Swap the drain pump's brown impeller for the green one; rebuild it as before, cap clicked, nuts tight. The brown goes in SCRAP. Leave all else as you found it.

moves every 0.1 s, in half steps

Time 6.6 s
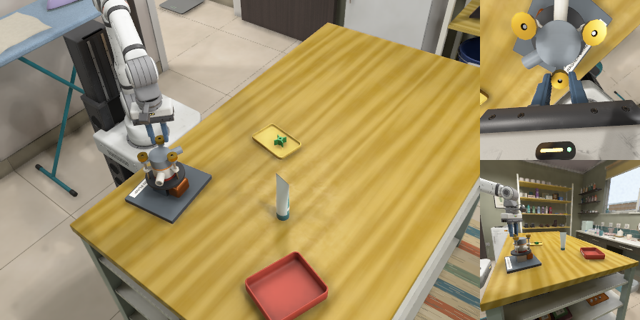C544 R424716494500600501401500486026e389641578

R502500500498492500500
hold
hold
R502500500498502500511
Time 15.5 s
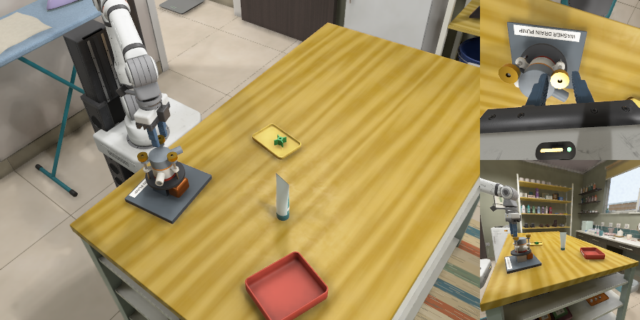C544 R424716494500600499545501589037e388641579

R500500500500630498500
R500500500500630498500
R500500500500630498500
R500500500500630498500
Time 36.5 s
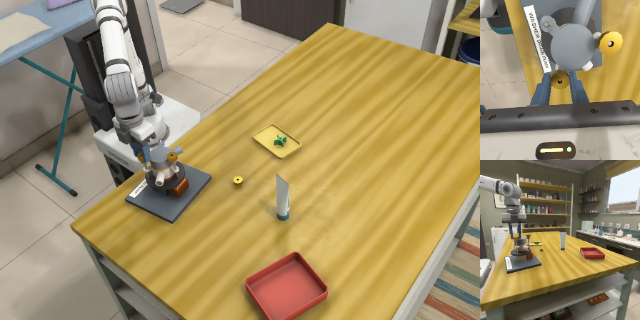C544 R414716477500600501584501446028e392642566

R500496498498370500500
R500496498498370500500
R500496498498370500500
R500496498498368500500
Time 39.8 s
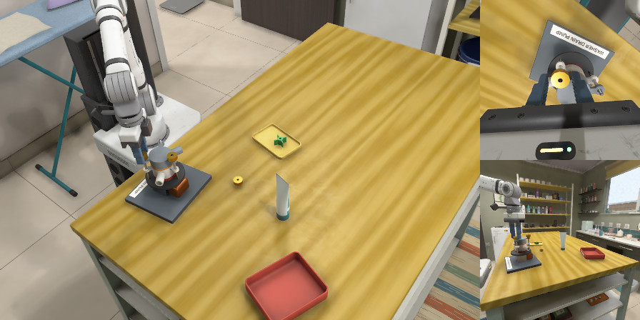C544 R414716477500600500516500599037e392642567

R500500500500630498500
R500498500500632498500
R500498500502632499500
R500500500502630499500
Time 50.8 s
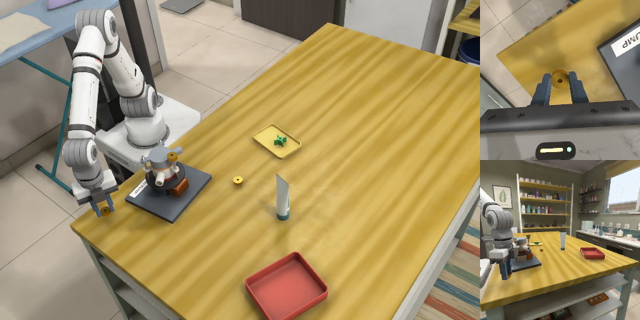C544 R382750457500600500592500540027e387649540

R500532500
R500516500
hold
hold
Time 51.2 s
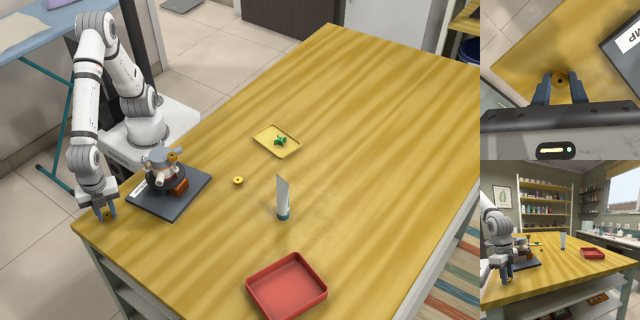C544 R383754457500600499594500533027e387649538

R500502500502500500512
hold
R500502500500500500500
hold
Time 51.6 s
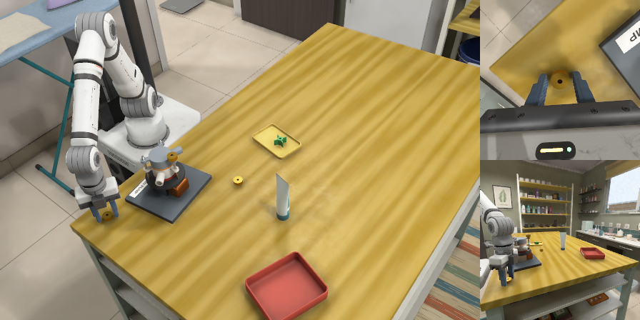C544 R383755457500600500594500533039e387650538

R500486500
R500466500
R502438500500514500500
R503410503500538500500
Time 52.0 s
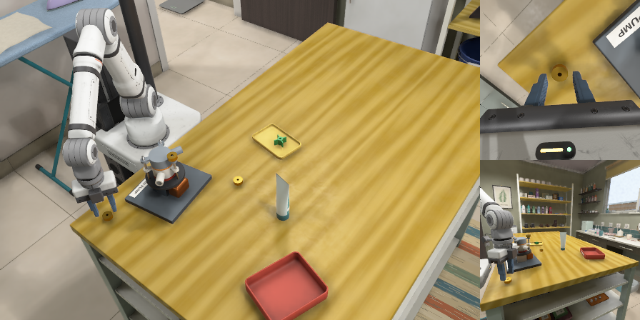C544 R383747457500600500596500527039e387648541

R509392504500568498500
R519386507500594498500
R532390512500608498500
R544394515500612500500
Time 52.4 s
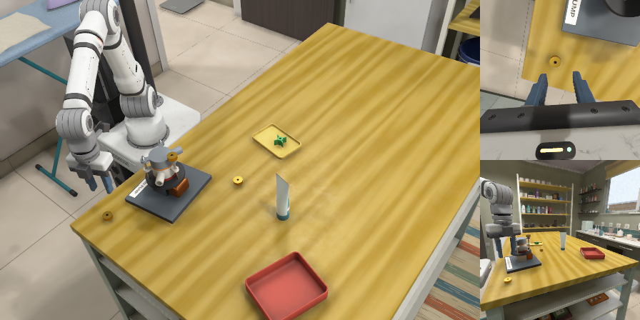C544 R387724459500600500593500464039e388645549

R559402519500614498500
R572414525500614498500
R587432531500614498500
R597450533500614498500
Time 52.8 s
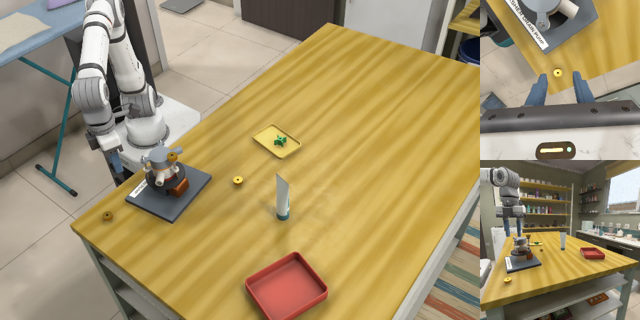C544 R402708464499600500540500409039e391644556

R605468535500614498500
R608486536500614498500
R608502536500614498500
R604516537500614498500
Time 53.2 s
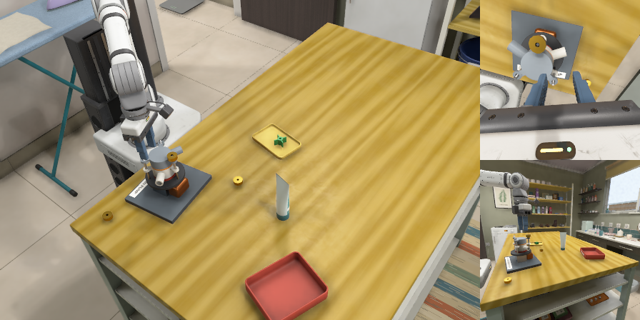C544 R424706472499600500464499407039e394643560

R587526531500606498500
R563528520500588498500
R534522511500560498500
R514512503500530498500
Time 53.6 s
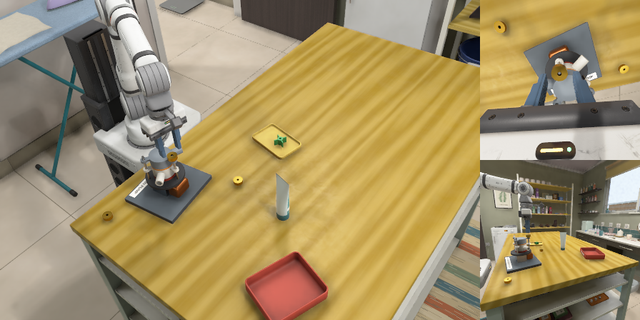C544 R435711476499600500421499438039e397643560

hold
hold
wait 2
R498500500
hold
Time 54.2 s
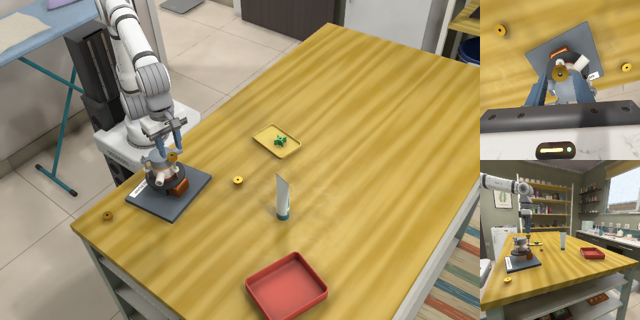C544 R435711476500600500421500439039e397643560

hold
hold
R500512502
R501522502
R501528502
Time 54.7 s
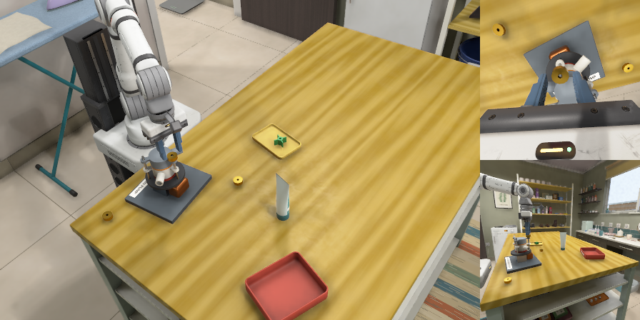C544 R435714476500600500421500439039e397643560

R500526500
R500518500
hold
R500500500
R500498500500500500461
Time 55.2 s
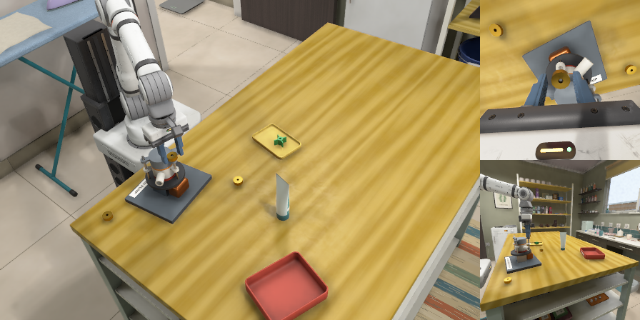C544 R435717476500600500421500439039e397643560

hold
hold
hold
hold
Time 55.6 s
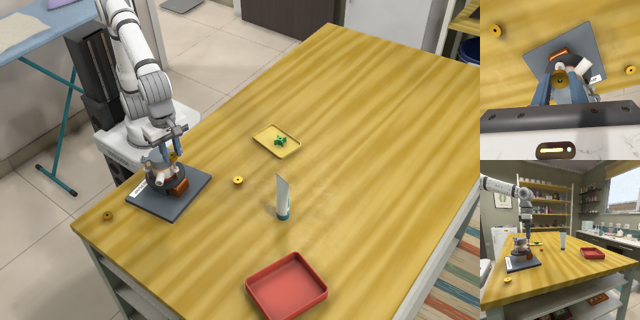C544 R435717476500600500421500439027e397643560

hold
hold
hold
R500498502500452500500
R500498502500404500500
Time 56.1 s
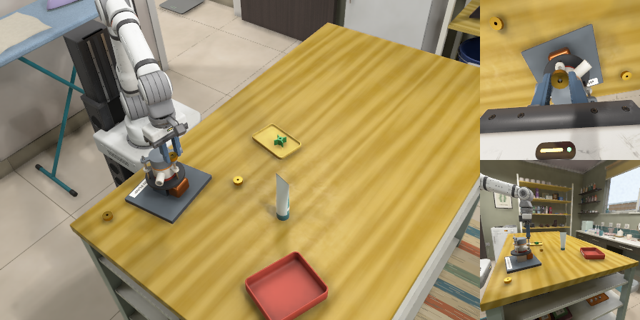C544 R435717476500600500434500425026e397643560

R500498502500376500500
R500498502500372500500
R500498502500370502500
R500498500498368501500
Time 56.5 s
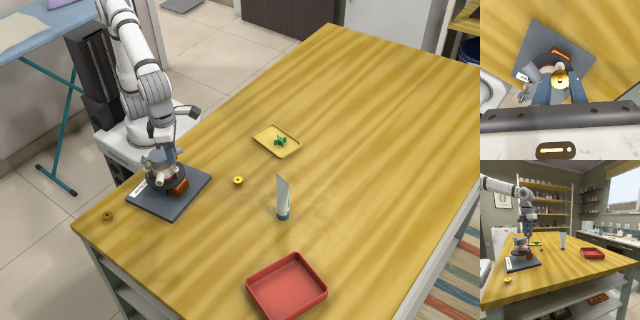C544 R435717476500600500516500401026e397643560

R500498500498370501500
R500498500498370501500
R500498500498370501500
R500498500498368501500
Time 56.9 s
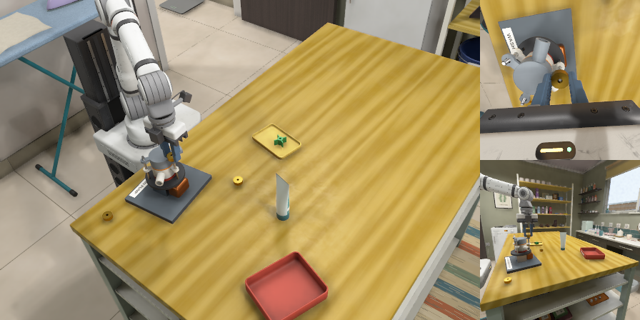C544 R435717476500600500587500451026e397643560

R500498500498368501500
R500498500500370502500
R500498500500370502500
R500498500498370501500
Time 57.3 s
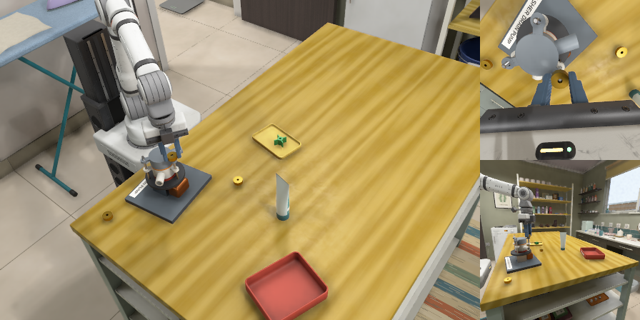C544 R435717476500600500592500538026e397643560

R502498500498368501500
R502498500498370501500
R502498500498370501500
R502498500498370501500
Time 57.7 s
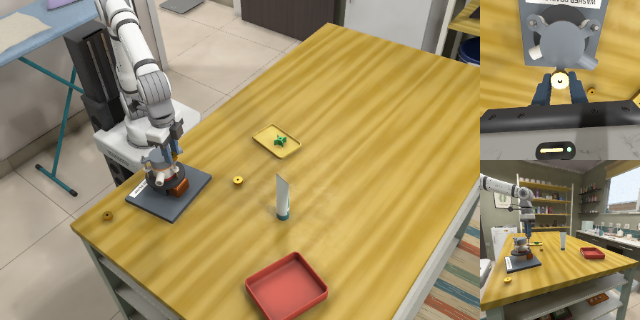C544 R435716476500600501528499596026e397643560

R502498500498368501500
R502500500498368501500
R502500500498368501500
R502500500498370501500
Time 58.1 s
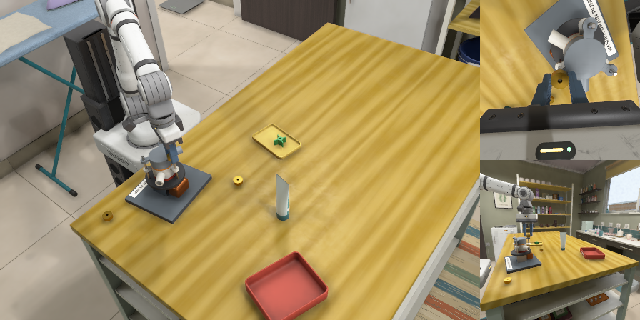C544 R435716476500600501441499581026e397643559

R502500500498370500500
R502500500498370500500
R501500502498370500500
R501500502498378500500
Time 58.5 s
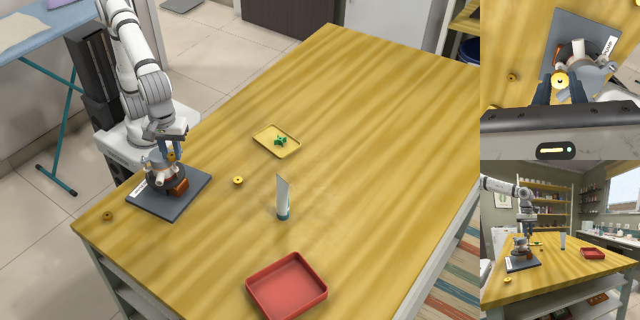C544 R435716476500600501400499506026e397643559

R501500502498418500500
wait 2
R501500502498500500500
hold
R501500502498500500511
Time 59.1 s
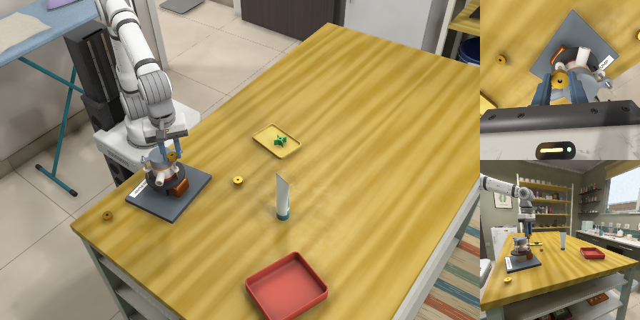C544 R435716476500600500402500480026e397643560

hold
hold
hold
R499500498500526500500
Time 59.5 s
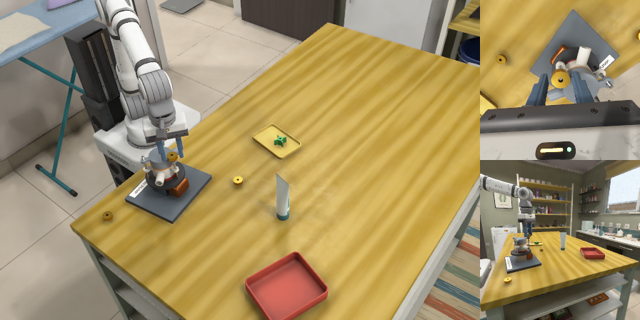C544 R435716476500600500402500480037e397643560

R499500498500572500500
R499500498500610498500
R500500500500626498500
R500498500500630498500
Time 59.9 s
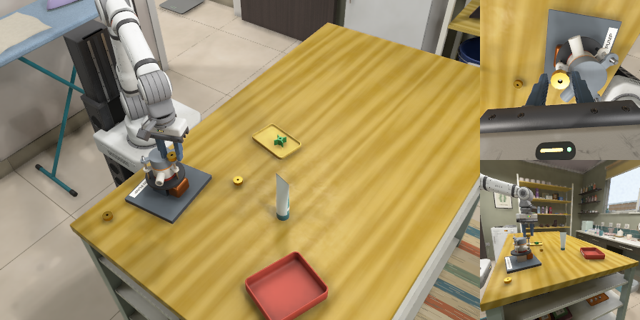C544 R435716476500600500409500542037e397643560

R500498500500632500500
R500500500500632498500
R500500500500630498500
R500500500500630498500
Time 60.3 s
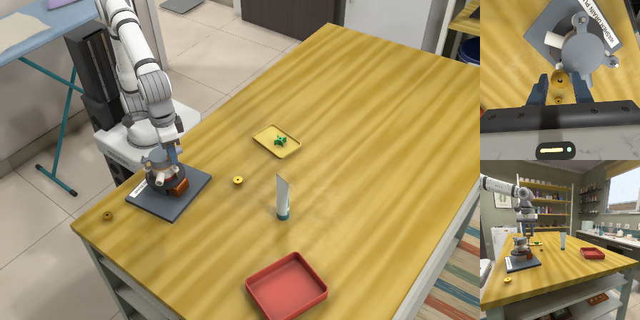C544 R435716476500600500477501597037e397643560

R500500500502630500500
R500500500502630499500
R500500500500630498500
R498500501500632500500
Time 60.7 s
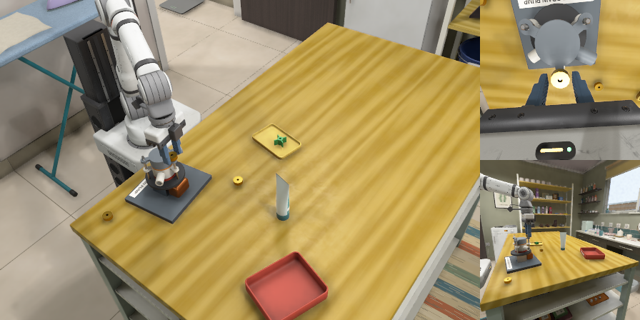C544 R435716476500600500561500579037e397643560

R500500502500632500500
R500500500500630498500
R500500500500630498500
R500498500500630498500
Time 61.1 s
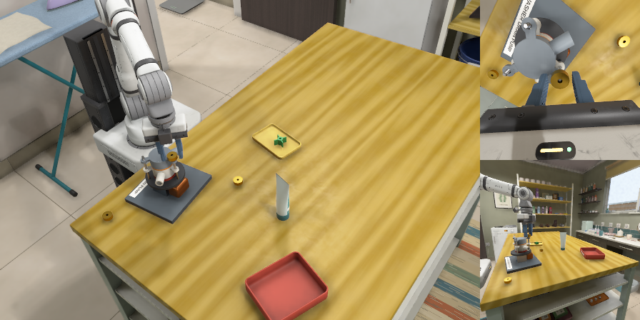C544 R435716476500600500600500501037e397643560

R500498500500630500500
R500500500500630498500
R500500500500630498500
R500500500500630498500
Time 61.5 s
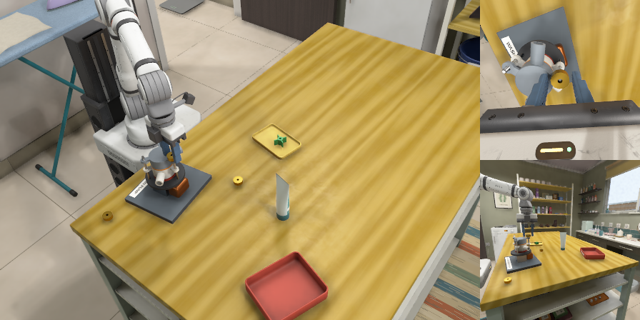C544 R435716476500600500563500422037e397643560

R500500500500630500500
R500500500500632500500
R500500500500632498500
R500500500500630498500
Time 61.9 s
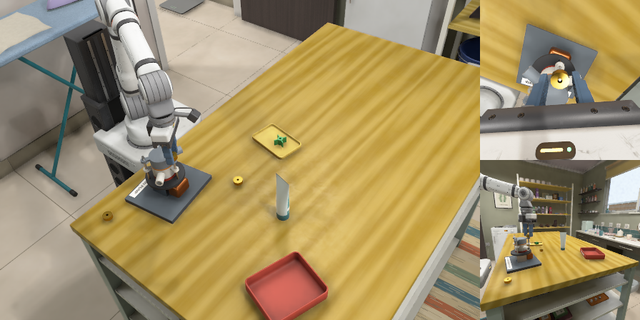C544 R435716476500600500478500402037e397643560

R500500500500630498500
R500498500500604500463
R500500500500556500500
hold
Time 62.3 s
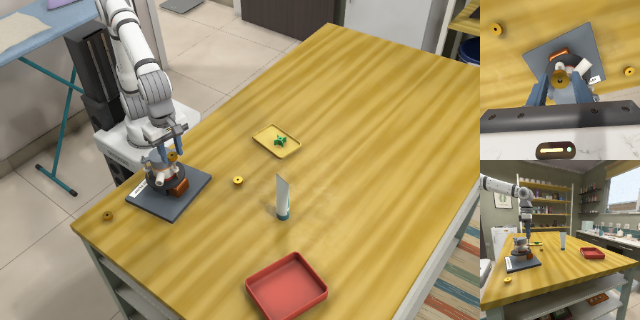C544 R435716476500600500421500439036e397643560

hold
R500498500500500500500
hold
hold
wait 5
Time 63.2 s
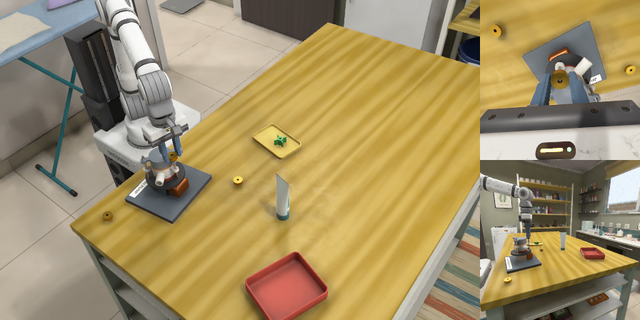C544 R435716476500600500421500439028e397643560

R500496500500452500500
R500496500500404500500
R500496500500374502500
R500496500500372502500
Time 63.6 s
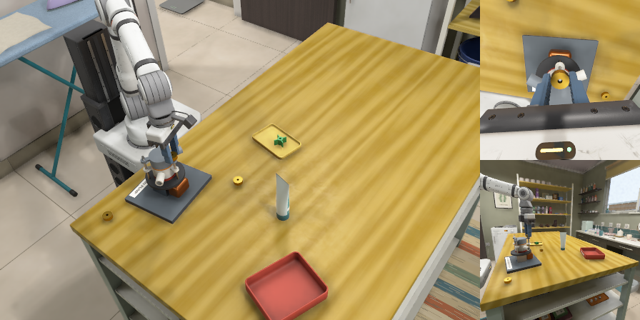C544 R435716476500600500472500404028e397643560

R500496500500370502500
R500496500500370502500
R500496500498368501500
R500496500498368501500
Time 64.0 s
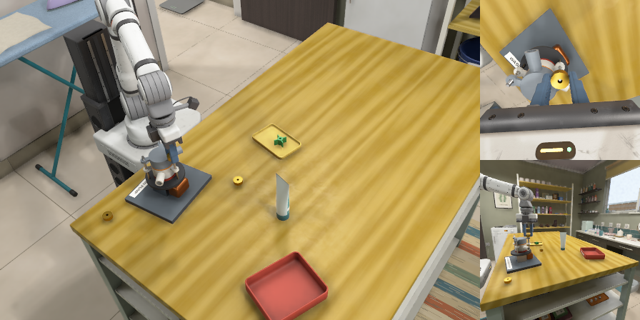C544 R435716476500600501558500419028e397643560

R500496500498370501500
R500496500498370501500
R500496500498370500500
R500496500498370500500
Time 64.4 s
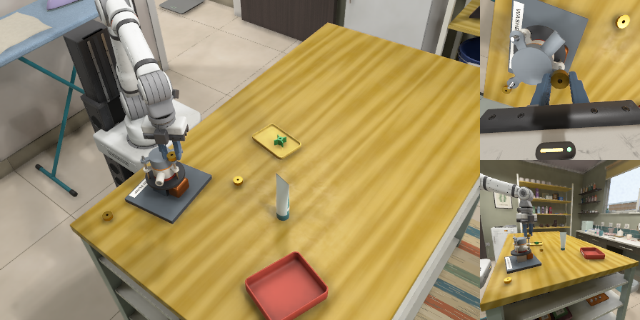C544 R435716476500600500600500494028e397643560

R500496500498370501500
R500496500498368501500
R500498500498368501500
R500498500500370502500
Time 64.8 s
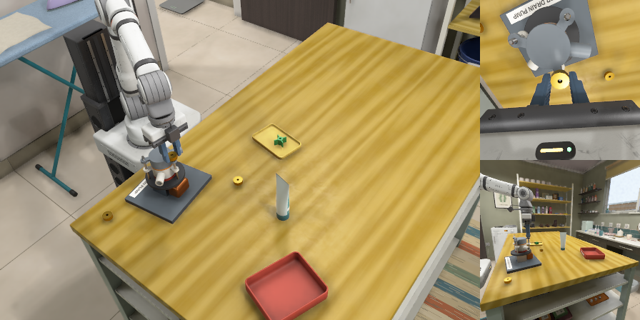C544 R435716476500600500566500575028e397643560

R500498500500370502500
R500498500498370501500
R502498500498368501500
R502498500498368501500
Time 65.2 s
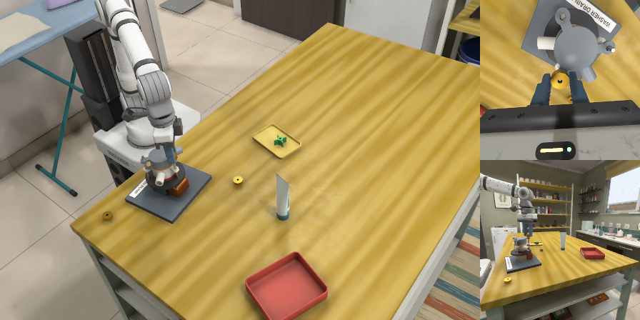C544 R435716476500600501483499598028e397643560

R502498500498370501500
R502498500498370501500
R502498500498370501500
R502498500498368500500
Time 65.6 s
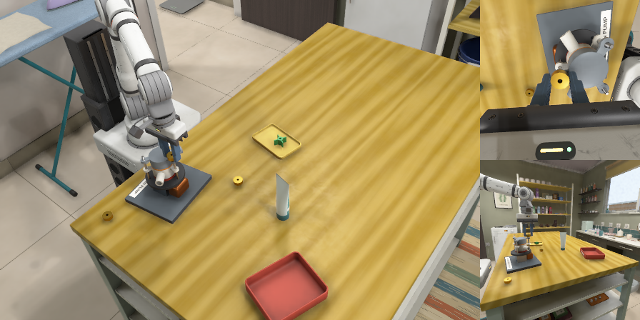C544 R435716476499600501412499548028e397643559

R502498500498368500500
R502498500498378500500
R500498500498420500500
R500498500498466500500
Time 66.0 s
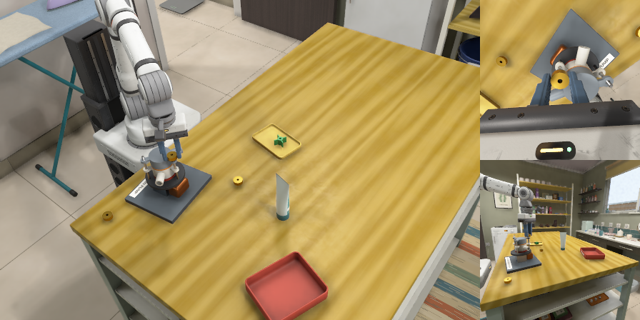C544 R435716476499600500402500481028e397643560

hold
hold
R500498500500500500510
R500498500500500500509
hold
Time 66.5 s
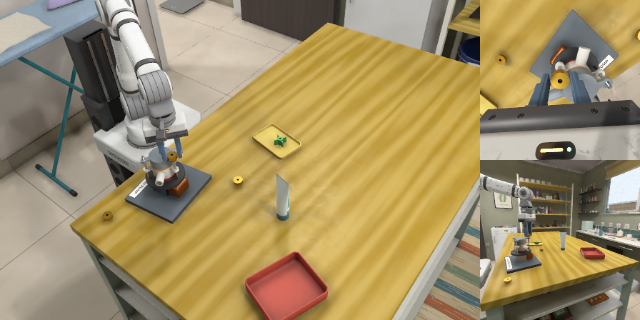C544 R435716476499600500402499480036e397643560

hold
R500500500500508500500
R500500500500548500500
R500500500500592498500
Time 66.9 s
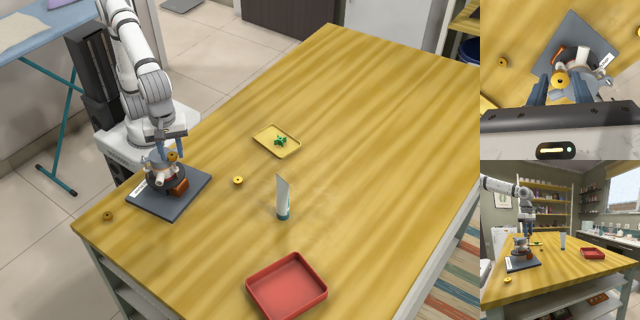C544 R435716476499600500400499492037e397643560

R500500502500622498500
R500500502500628500500
R500498500500630500500
R500500500500630500500
